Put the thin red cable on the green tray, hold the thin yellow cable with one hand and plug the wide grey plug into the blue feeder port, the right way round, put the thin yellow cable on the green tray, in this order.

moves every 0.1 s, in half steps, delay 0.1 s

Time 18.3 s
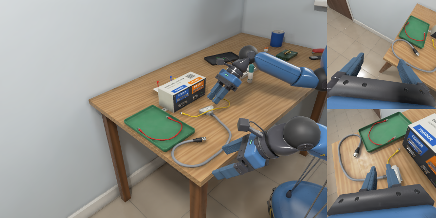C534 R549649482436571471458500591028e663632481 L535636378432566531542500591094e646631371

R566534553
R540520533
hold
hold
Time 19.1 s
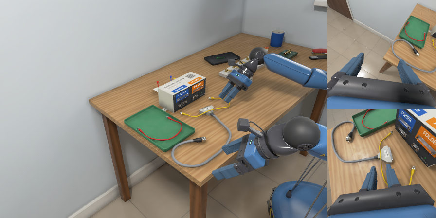C534 R560656490436571472460500591028e670632479 L535636378432566531542500591094e646631371

R477534486
R483534489500502502500
R488530493
R496526498
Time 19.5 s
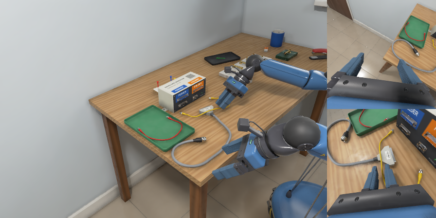C534 R555664487435571473461500592021e669632479 L535636378432567531542500591094e646631371

R500516500
hold
hold
R500502500500502498479
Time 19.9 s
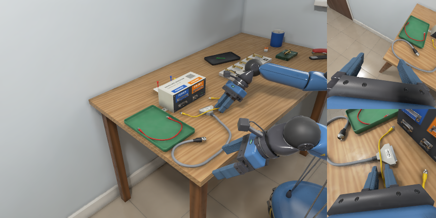C534 R555666487434570473461500592021e669632479 L535636378432566531542500591094e646631371

hold
R500502500500500500500
hold
hold
